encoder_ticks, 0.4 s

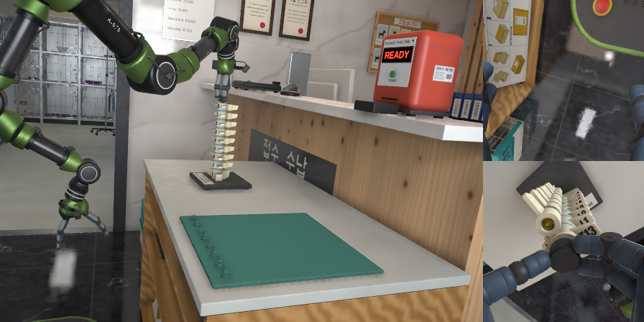R joints -37 49 74 15 -86 161, 613 208 1042, 0 0 -100, -50 -86 0, 18, tips 0 -19 128, 12 16 130, -12 17 130. L joints 4 -33 92 0 -85 0, 165 227 548, 24 2 -97, -97 -7 -24, 126, tips 0 75 145, 12 -74 147, -12 -74 147. Torso joints 583. Base. Camera 172 -1076 1118, 37 90 -21, 93 -36 9
1632,2610,2890,2214,1071,3876,18,0,-19,128,12,16,130,-12,17,130,2092,1668,3097,2050,1085,2052,126,0,75,145,12,-74,147,-12,-74,147,583,0,0,2048

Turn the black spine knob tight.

1659,2654,2805,2411,982,3576,24,0,-22,128,12,18,130,-12,20,130,2092,1668,3097,2050,1085,2052,126,0,75,145,12,-74,147,-12,-74,147,583,0,0,2048
